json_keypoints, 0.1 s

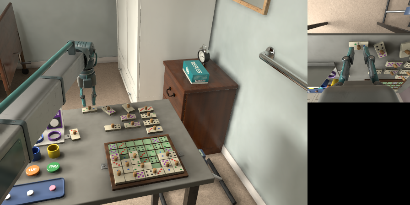R 644 -640 849, 0 0 -100, -44 -90 0, 26. Base. Camera -230 -140 1485, 59 -60 -54, -69 -72 4
{"arm": {"points": [644.6, -640.0, 969.1, 654.5, -619.5, 849.1, 634.2, -660.5, 849.1]}, "base": [0.0, 0.0, 0.000]}

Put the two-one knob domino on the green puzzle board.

{"arm": {"points": [644.5, -639.9, 964.2, 654.4, -619.4, 844.2, 634.1, -660.4, 844.2]}, "base": [0.1, 0.1, 0.000]}
